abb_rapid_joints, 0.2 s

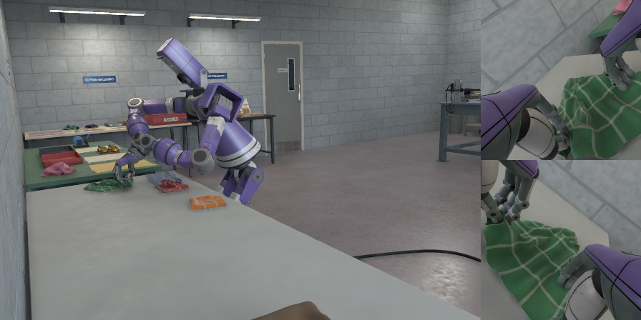R joints 120 38 -126 118 30 -61 104, 489 -108 822, 2 0 -100, 100 5 2, 51, tips 15 14 124, 21 80 125, 4 80 125, -12 80 121. L joints 59 28 -48 113 18 -71 35, 525 37 847, 16 -6 -98, -91 37 -17, 0, tips 16 -43 123, 22 -55 125, 4 -52 124, -13 -49 122. Torso joints 413. Base. Camera 905 1916 1257, -47 -86 -18, -87 48 -5
T_ROB_R: MoveAbsJ [120.0,38.4,-125.7,118.5,30.0,-60.9,103.7], vmax, fine, tool0;
T_ROB_R: g_MoveTo 51.3;
T_ROB_R: Set_thumb [15.0,13.6,124.1];
T_ROB_R: Set_index [20.8,79.6,125.1];
T_ROB_R: Set_middle [3.9,80.2,125.3];
T_ROB_R: Set_ring [-12.5,80.5,121.4];
T_ROB_L: MoveAbsJ [59.1,28.5,-47.8,113.2,18.3,-70.7,34.6], vmax, fine, tool0;
T_ROB_L: g_MoveTo 0.0;
T_ROB_L: Set_thumb [15.9,-43.1,122.7];
T_ROB_L: Set_index [21.8,-55.4,125.5];
T_ROB_L: Set_middle [3.6,-52.1,124.2];
T_ROB_L: Set_ring [-12.7,-48.9,121.7];
Set_torso [412.8];
Set_base [0.0,0.0,0.0];

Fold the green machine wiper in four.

T_ROB_R: MoveAbsJ [119.9,38.4,-125.7,118.3,29.8,-60.9,103.7], vmax, fine, tool0;
T_ROB_R: Set_thumb [15.1,13.5,124.1];
T_ROB_R: Set_index [20.8,79.8,125.1];
T_ROB_R: Set_middle [3.9,80.3,125.3];
T_ROB_R: Set_ring [-12.5,80.4,121.4];
T_ROB_L: Set_thumb [19.7,-71.5,107.5];
T_ROB_L: Set_index [19.4,-34.7,116.0];
T_ROB_L: Set_middle [4.5,-44.6,120.2];
T_ROB_L: Set_ring [-12.7,-48.8,121.7];
